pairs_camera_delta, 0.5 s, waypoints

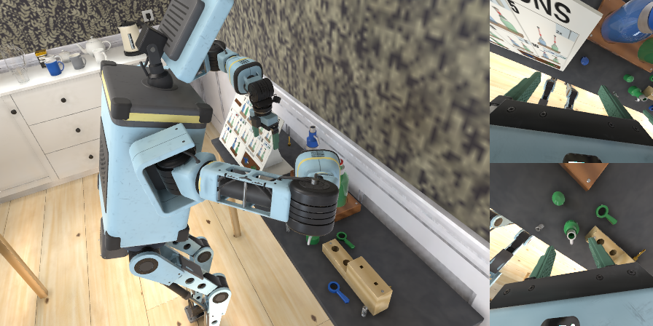R 219 160 1083, 11 79 60, 96 7 -27, 63. L 80 -90 1289, 12 78 61, 57 45 -69, 110. Base. Camera 941, -11 -79 -61

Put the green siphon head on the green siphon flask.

R: position x=+12 y=+91 z=+70 rotation rx=-0.5 ry=-0.6 rz=-1.0 | L: position x=-3 y=+1 z=+3 rotation rx=-0.2 ry=-0.3 rz=+0.4 | base forward=+0 left=+0 turn_left=+0.0
